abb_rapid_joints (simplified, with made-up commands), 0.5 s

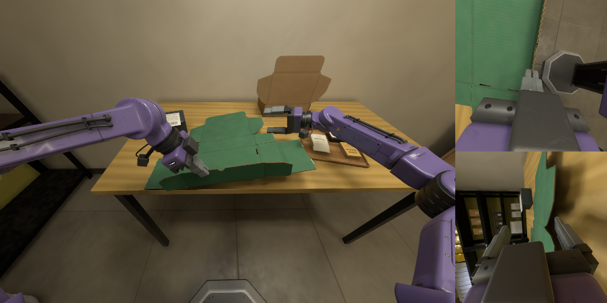R joints 103 50 72 71 11 -57 8, 673 -181 116, 36 90 -25, 13 -31 -94, 94. L joints 132 51 68 118 -27 -73 -11, 417 65 110, 3 -51 -86, -100 -1 -3, 2. Torso joints 493. Base. Head -1 43. Camera 133 -1 455, 73 -1 -68, -2 -100 0
T_ROB_R: MoveAbsJ [103.4,50.3,72.0,71.3,10.9,-57.5,8.2], v10, fine, tool0;
T_ROB_R: g_MoveTo 94.0;
T_ROB_L: MoveAbsJ [132.5,50.5,68.2,117.5,-27.3,-72.9,-11.4], v10, fine, tool0;
T_ROB_L: g_MoveTo 2.3;
Set_torso [493.5];
Set_base [0.0,0.0,0.0];
Set_head [-1.0,43.2];

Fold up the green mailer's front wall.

T_ROB_R: MoveAbsJ [100.0,52.4,71.8,72.6,13.3,-52.5,6.8], v80, fine, tool0;
T_ROB_L: MoveAbsJ [132.3,51.2,68.4,117.6,-27.1,-72.6,-12.0], v10, fine, tool0;
T_ROB_L: g_MoveTo 0.0;
